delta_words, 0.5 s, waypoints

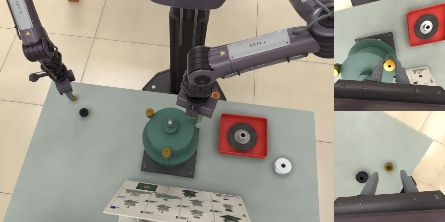R -410 1114 617, 0 100 0, -36 0 93, 50. L 73 932 422, 0 100 0, 91 0 -42, 26. Base. Camera 1178, -2 90 43, 100 2 0

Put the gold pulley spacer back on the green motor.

R right 1 down 18 L right 1 down 2 away 1 tipaway 0 close 13 B500500500
